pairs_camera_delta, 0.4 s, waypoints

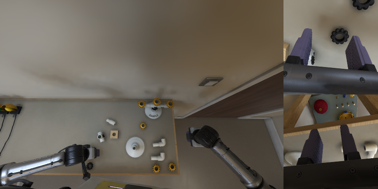R 288 249 663, 0 36 93, 0 93 -36, 33. L -294 354 666, 7 45 89, -98 20 -3, 60. Base. Head 7 69. Camera 821, 0 -36 -93

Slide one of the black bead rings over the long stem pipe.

R: position x=+0 y=+0 z=+0 | L: position x=-25 y=+9 z=+8 rotation rx=+5.5 ry=-1.9 rz=+5.1 | base forward=+0 left=+0 turn_left=+0.0
